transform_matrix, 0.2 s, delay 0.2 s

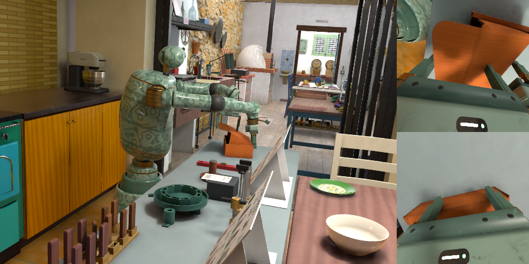R 645 12 845, 14 -1 -99, 1 -100 1, 100. L 484 63 919, -8 -13 -99, 100 2 -8, 110. Base. Camera 413 -2219 1372, -4 98 -21, 100 6 7
right matrix: 0.991 0.013 0.136 0.645 0.013 -1.000 -0.005 0.012 0.136 0.007 -0.991 0.845; gripper: 0.100
left matrix: -0.025 0.997 -0.075 0.484 0.992 0.015 -0.129 0.063 -0.127 -0.078 -0.989 0.919; gripper: 0.110
base: 0.000 0.000 0.000

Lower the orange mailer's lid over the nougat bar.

right matrix: 0.992 0.012 0.124 0.644 0.013 -1.000 -0.007 0.012 0.124 0.008 -0.992 0.844
left matrix: 0.000 0.991 0.134 0.495 0.992 0.017 -0.123 0.064 -0.124 0.133 -0.983 0.901
